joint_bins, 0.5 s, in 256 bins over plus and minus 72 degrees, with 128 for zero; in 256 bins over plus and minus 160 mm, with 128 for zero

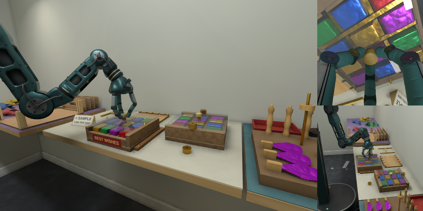R joints 34 11 121 -19 -95 -159, 377 -244 96, 0 -2 -100, -46 89 -2, 20, tips 0 -18 152, 16 9 152, -16 9 152. Torso joints 669. Base. Camera -111 -645 261, 88 42 -21, 42 -91 -4

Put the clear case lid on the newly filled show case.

128 127 126 128 131 129 28 128 118 133 140 135 134 116 135 134 128 128 128 128
